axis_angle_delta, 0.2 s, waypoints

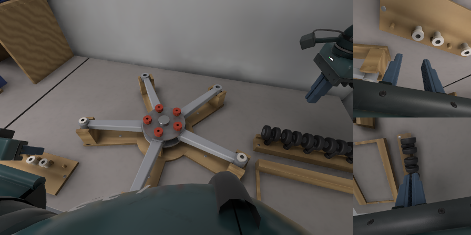R 515 -244 235, -2 1 -100, 100 9 -2, 3. L 230 490 106, 44 7 -90, -12 99 2, 36. Base. Head 15 49. Camera 104 20 531, 63 17 -76, 26 -97 0

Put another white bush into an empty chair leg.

right position: 0.1 0.0 0.0; gripper: 0.6
left position: -0.6 0.3 -2.6; rotation: -0.20 -0.37 0.91 2.4
base: 0.0 0.0 0.0
